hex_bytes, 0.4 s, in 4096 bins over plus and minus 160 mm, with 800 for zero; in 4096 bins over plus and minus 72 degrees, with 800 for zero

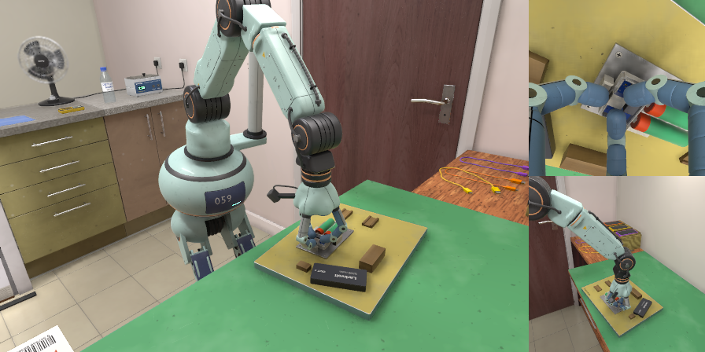R 94 455 672, 2 100 3, 62 -3 78, 16, tips 0 -17 132, 15 7 132, -13 7 132. Camera 487, -2 40 92, 100 5 0

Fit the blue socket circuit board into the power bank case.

7EF7F97788027DF838DDD800800800800800800800800800
